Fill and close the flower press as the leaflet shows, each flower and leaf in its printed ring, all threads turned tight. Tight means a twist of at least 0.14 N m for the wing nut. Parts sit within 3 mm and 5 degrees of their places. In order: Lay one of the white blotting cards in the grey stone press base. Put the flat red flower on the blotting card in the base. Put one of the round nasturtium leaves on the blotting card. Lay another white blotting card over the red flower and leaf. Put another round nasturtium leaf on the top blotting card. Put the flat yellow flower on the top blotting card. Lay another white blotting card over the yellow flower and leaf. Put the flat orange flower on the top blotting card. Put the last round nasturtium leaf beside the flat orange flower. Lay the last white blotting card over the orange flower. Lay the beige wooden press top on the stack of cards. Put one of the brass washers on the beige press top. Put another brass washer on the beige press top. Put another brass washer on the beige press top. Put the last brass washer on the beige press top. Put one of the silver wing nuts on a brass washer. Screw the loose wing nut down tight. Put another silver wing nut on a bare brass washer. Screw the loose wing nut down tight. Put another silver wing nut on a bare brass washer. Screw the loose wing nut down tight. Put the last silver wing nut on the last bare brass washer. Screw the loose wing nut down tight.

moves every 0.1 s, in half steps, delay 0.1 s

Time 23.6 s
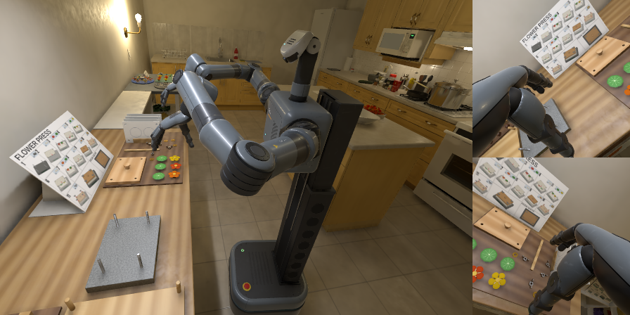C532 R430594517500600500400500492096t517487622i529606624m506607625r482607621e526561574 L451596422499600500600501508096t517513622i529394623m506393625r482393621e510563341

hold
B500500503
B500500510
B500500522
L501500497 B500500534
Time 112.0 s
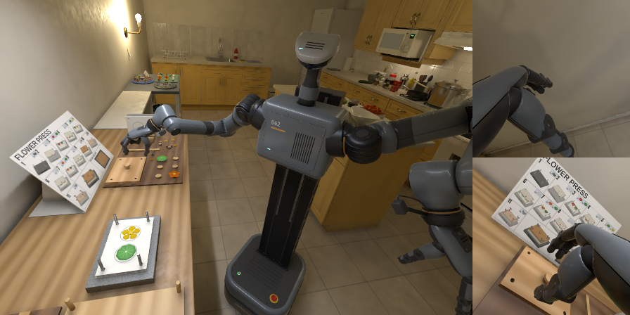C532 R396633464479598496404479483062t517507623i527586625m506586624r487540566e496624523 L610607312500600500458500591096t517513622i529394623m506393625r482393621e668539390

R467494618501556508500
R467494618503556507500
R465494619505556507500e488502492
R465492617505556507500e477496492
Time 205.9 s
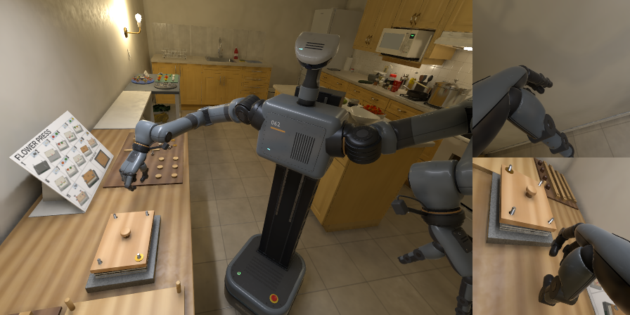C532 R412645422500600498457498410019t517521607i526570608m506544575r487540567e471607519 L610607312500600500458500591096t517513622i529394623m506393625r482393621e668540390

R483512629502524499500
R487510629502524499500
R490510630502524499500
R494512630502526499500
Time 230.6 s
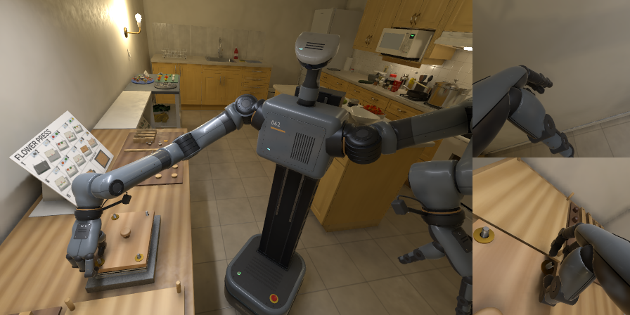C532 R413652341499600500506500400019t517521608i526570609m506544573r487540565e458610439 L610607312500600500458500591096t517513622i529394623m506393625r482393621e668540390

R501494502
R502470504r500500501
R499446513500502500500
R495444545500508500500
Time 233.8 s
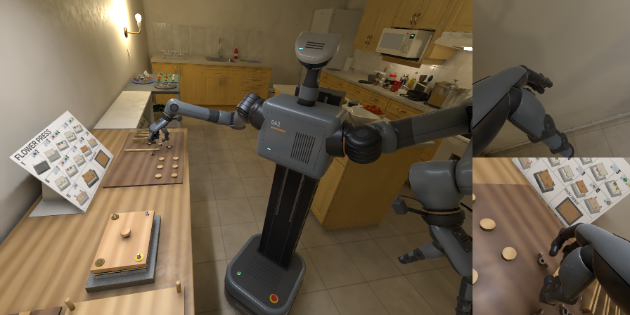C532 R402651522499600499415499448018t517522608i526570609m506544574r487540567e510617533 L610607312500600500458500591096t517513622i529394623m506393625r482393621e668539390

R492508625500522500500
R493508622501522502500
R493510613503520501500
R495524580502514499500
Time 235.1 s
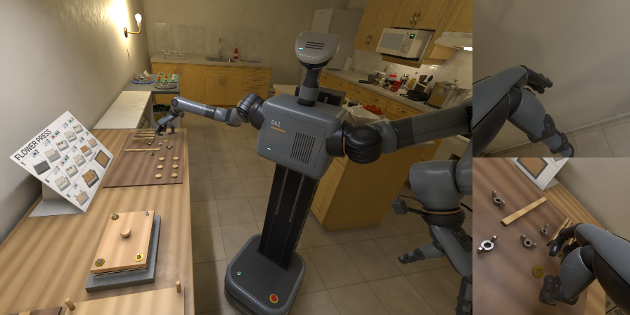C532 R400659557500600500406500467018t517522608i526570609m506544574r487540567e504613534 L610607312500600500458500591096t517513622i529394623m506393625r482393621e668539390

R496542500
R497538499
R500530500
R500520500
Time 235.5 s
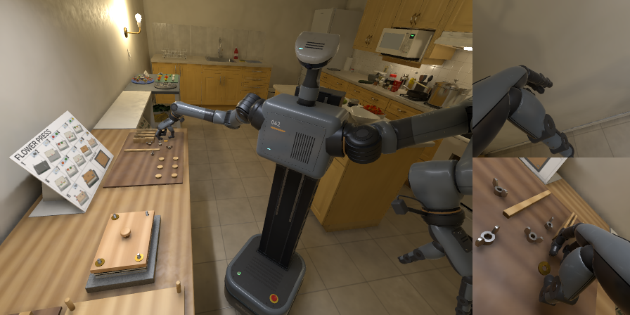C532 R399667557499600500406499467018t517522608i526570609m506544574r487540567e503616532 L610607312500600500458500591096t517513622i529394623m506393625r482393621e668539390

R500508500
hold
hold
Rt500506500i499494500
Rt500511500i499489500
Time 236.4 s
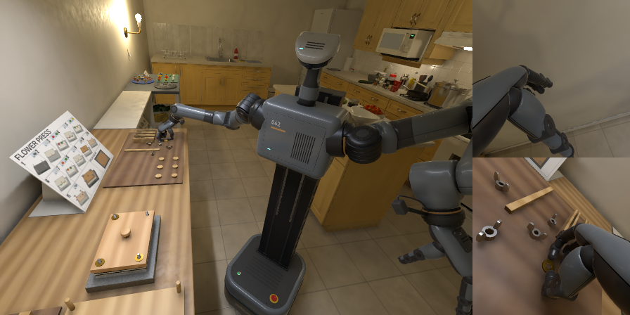C532 R399669557499600500406499467007t516530609i525562610m506544574r487540567e503616532 L610607312500600500458500591096t517513622i529394623m506393625r482393621e668539390

Rm500500497
Rt501502499i500496499m500500497r500500497
Rm500500497r500500497
Rm500500497r500500497
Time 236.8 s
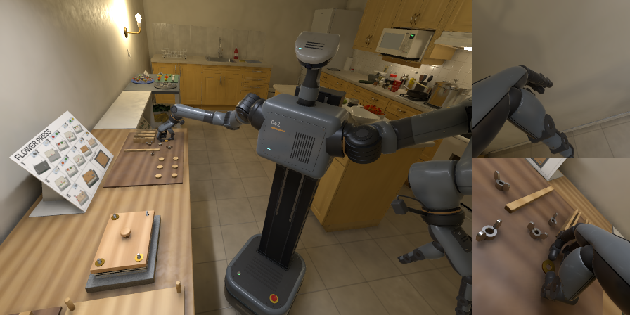C532 R399669557499600500406499467008t517527607i525561609m506544572r487540564e503616532 L610607312500600500458500591096t517513622i529394623m506393625r482393621e668539390

Rt500502499i500496498m500500497r500500497
Rm500500497r500500497
hold
R500488496m500500498r500501499
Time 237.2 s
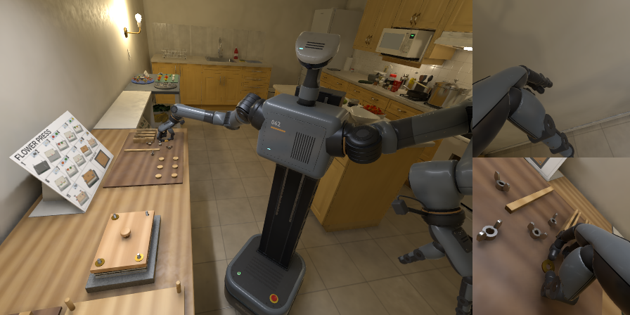C532 R399669557499600500406499467008t517528608i525561609m506544568r487540560e503616532 L610607312500600500458500591096t517513622i529394623m506393625r482393621e668539390

R500464489500498500500
R500450463500492500500
R500456422498482501500m500501499r500501499
R500470392500476500500
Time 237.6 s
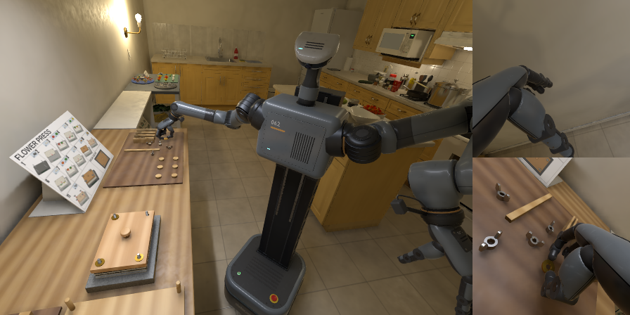C532 R399663554499600500406499465008t517528608i525561609m506544566r487541559e505615533 L610607312500600500458500591096t517513622i529394623m506393625r482393621e668539390

R499478379500472500500
R498482377499472498500
R498482377497472499500
R503482377497472499500
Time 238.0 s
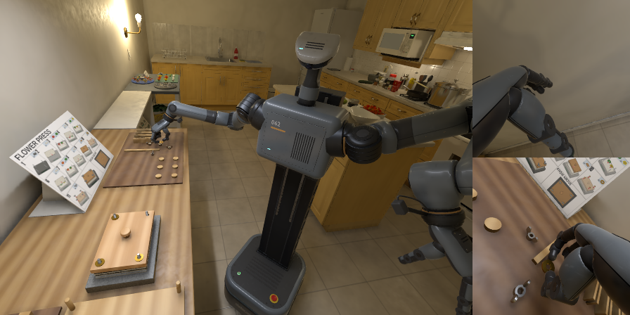C532 R399658529499600501415499448008t517528608i525561609m506545565r487542558e507617532 L610607312500600500458500591096t517513622i529394623m506393625r482393621e668539390

R507482378500472500500
R507480378500472500500
R509482377497472499500
R512482380497474499500e474498494
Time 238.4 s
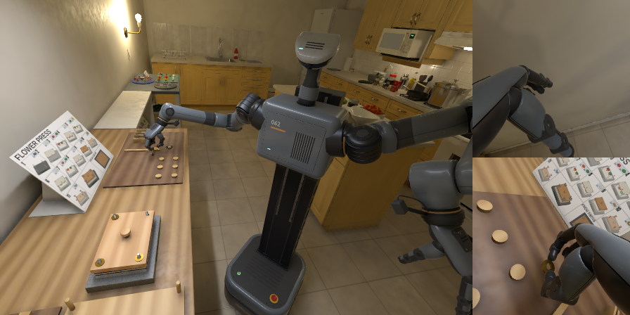C532 R400654503499600500427499431008t517528608i525561609m506545565r487542558e504619530 L610607312500600500458500591096t517513622i529394623m506393625r482393621e668539390

R515482381500474500500
R519482379500472500500
R521482379497472499500
R523482380497474499500
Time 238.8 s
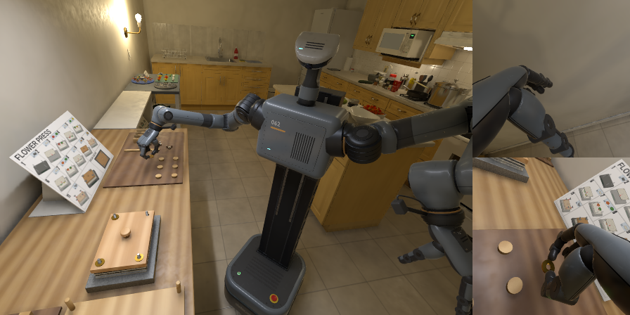C532 R404650477499600500443500418008t517528608i525561609m506545565r487542558e498618529 L610607312500600500458500591096t517513622i529394623m506393625r482393621e668539390

R526482381500474500500
R527482383500474500500
R529482384498474501500
R531482383498474501500
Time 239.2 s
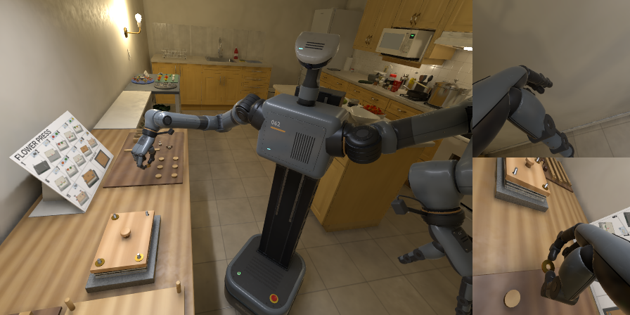C532 R409646451499600500460500408008t517528608i525561609m506545565r487542558e488618524 L610607312500600500458500591096t517513622i529394623m506393625r482393621e668539390

R534482384499474498500
R535482383499474498500
R538482384498476501500
R541482385498476501500
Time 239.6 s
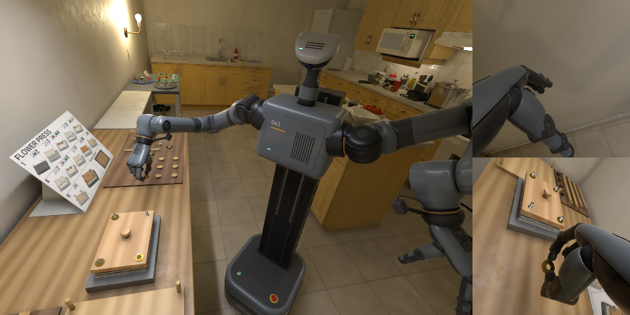C532 R416642426500600500478500402008t517528608i525561609m506545565r487542558e476617515 L610607312500600500458500591096t517513622i529394623m506393625r482393621e668539390

R541482385498474501500
R541482385497474499500
R540484388497476499500
R533498408498480501500
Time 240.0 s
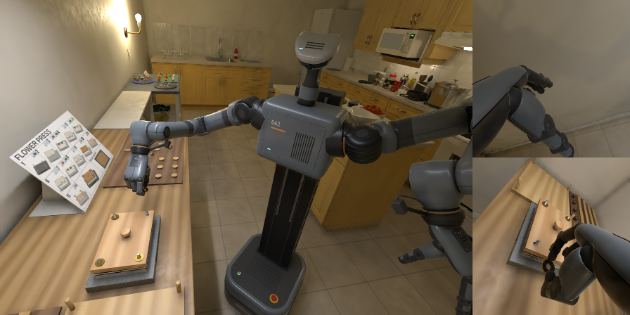C532 R425639402500600500497500400008t517528608i525561609m506545565r487542558e463615502 L610607312500600500458500591096t517513622i529394623m506393625r482393621e668539390

R522520443498488501500
R511526474497494499500
R503514492
hold
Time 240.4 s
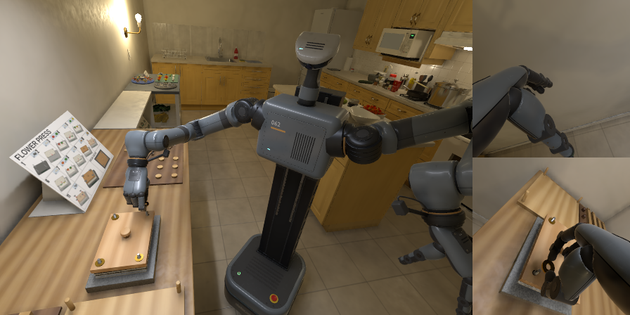C532 R430641388500600500507500400008t517528608i525561609m506545565r487542558e459616491 L610607312500600500458500591096t517513622i529394623m506393625r482393621e668539390

hold
hold
R502514499
R502526499
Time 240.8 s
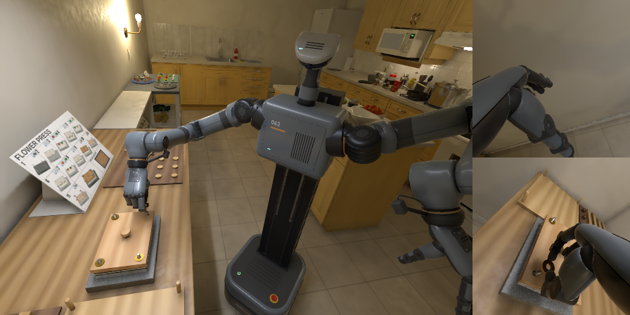C532 R430641388500600499507499400008t517528608i525561609m506545565r487542558e459616491 L610607312500600500458500591096t517513622i529394623m506393625r482393621e668539390

R500528500
R501522502
R501512502
R500504500
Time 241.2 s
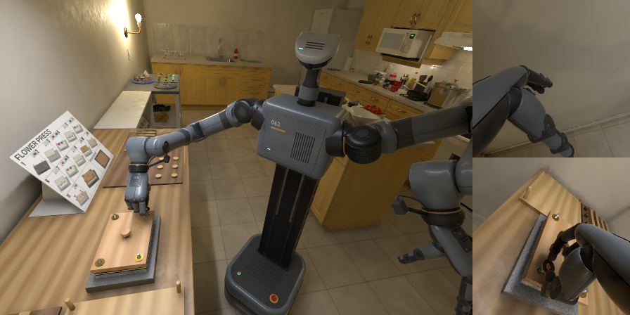C532 R430647388500600499507499400008t517528608i525561609m506545565r487542558e460618492 L610607312500600500458500591096t517513622i529394623m506393625r482393621e668539390

hold
hold
R500504500
R500508500
R501514502
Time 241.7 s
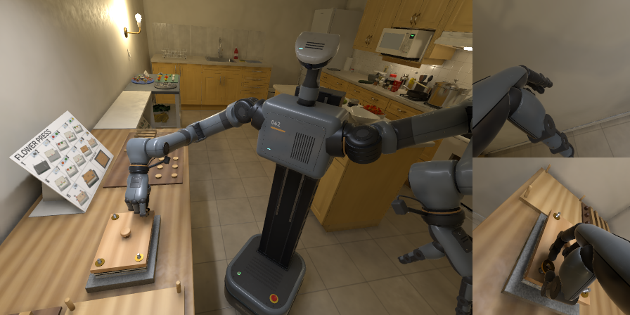C532 R430647388500600499507499400008t517528608i525561609m506545565r487542558e461618492 L610607312500600500458500591096t517513622i529394623m506393625r482393621e668539390

R501516502
R500516500
R500516500
R500510500
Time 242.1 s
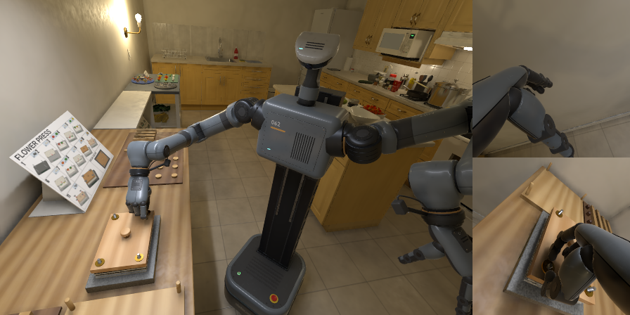C532 R430651388500600499507499400008t517528608i525561609m506545565r487542558e461619492 L610607312500600500458500591096t517513622i529394623m506393625r482393621e668539390

hold
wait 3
Rt500501499i500498499
Rt500499500i500499500
Ri500501500
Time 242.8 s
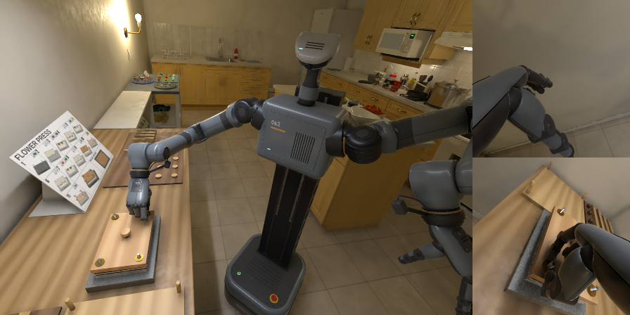C532 R430652388500600499507499400008t517528608i525561609m506545565r487542558e462619492 L610607312500600500458500591096t517513622i529394623m506393625r482393621e668539390

Rt500498500i500502500
Rt500496500i500505500m500500501r500500501
Rt500493500i501509500m500499504r500499504
Rt500493500i501510500m500499506r500499505
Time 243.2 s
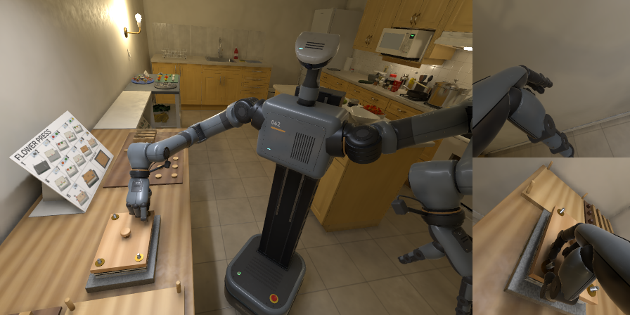C532 R430652388500600499507499400014t517524608i526564609m506545566r487542559e462619492 L610607312500600500458500591096t517513622i529394623m506393625r482393621e668539390

Rt500496500m500499507r500499505
Rm500500505r500499504
Rr500499503
Rm500500502r500500502
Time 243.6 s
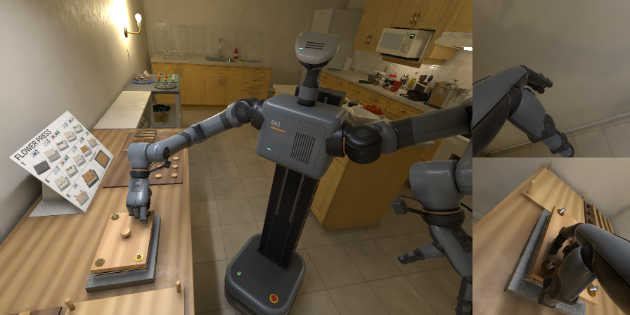C532 R430652388500600499507499400023t517519608i526573609m506544574r487540565e462619492 L610607312500600500458500591096t517513622i529394623m506393625r482393621e668539390

R500498500m500500501
R500490500r500500501
R500476500
R500466500
R500466500
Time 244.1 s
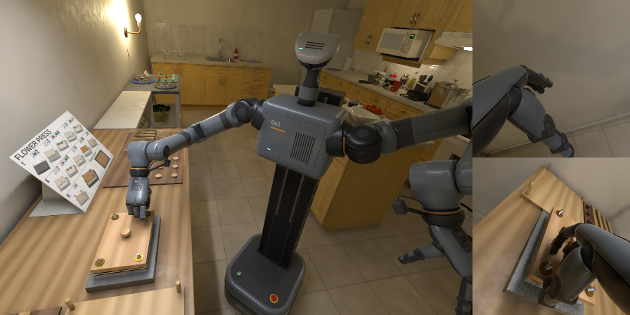C532 R430650388500600499507499400023t517519608i526573609m506544575r487540567e461619492 L610607312500600500458500591096t517513622i529394623m506393625r482393621e668539390

R502476499
hold
R501498502
hold
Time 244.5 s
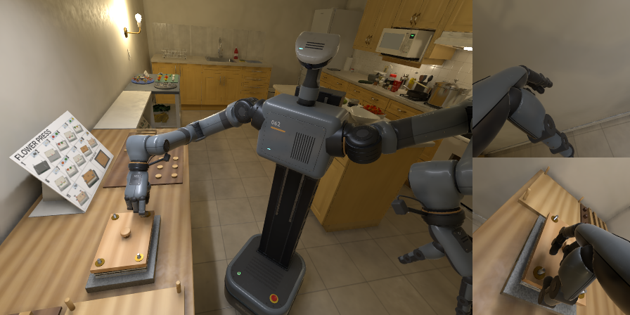C532 R430644388500600499507499400023t517519608i526573609m506544575r487540567e460617492 L610607312500600500458500591096t517513622i529394623m506393625r482393621e668539390

hold
Rt500500501i500501502m500500501
Rt500495507i500508509m500501511
Rt500484514i501520515m500511531
Rt500474513i502526512m500539545
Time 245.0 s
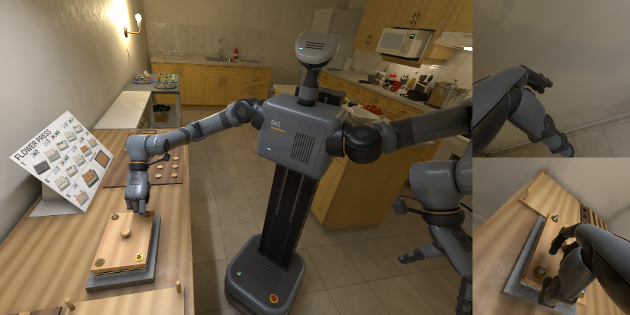C532 R430644388500600499507499400025t517518610i527576613m506543578r487540567e460617492 L610607312500600500458500591096t517513622i529394623m506393625r482393621e668539390

Rt500476506i502519504m500559535
Rm500543515
Rt500494499i500504499m500525501
Rt500497499m500511499
